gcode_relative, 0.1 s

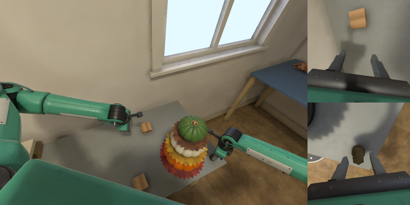R 495 -265 55, 0 0 -100, 91 -40 0, 52. L 496 261 176, 37 1 -93, -91 -22 -36, 61. Base. Camera 133 20 791, 67 17 -72, 24 -97 0

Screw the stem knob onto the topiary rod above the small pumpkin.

T1 G91 G1 X0.4 Y0.6 Z-9.7 A-0.1 B0.2 C-0.1 S52.0
